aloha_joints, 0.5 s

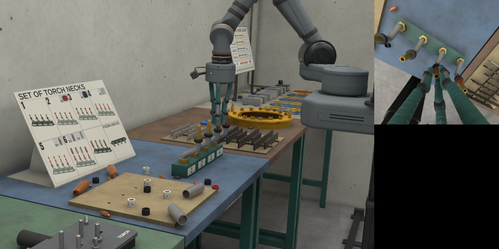R joints 46 -71 27 120 -10 38 123, 459 20 140, 0 0 -100, 95 -30 0, 18. Torso joints 887. Base. Camera -116 1579 475, 40 -89 -21, -91 -41 3
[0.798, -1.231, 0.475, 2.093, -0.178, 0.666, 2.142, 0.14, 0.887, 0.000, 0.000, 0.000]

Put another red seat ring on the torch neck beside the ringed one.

[0.819, -1.255, 0.512, 2.094, -0.164, 0.616, 2.156, 0.11, 0.887, 0.000, 0.000, 0.000]
